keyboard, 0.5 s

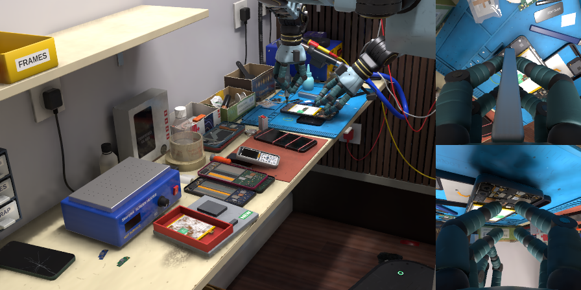R 276 602 1544, -71 70 6, -8 0 -100, 14, tips 19 -15 131, 19 15 131, -19 15 131, -19 -14 131. L 184 563 1606, -4 100 -1, 96 4 29, 7, tips 18 13 131, 19 -10 131, -19 -5 130, -19 5 130. Base. Camera 645, -2 42 91, 100 5 0

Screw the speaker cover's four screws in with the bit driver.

R> z4 L> d10 f1 w16 q63 x7
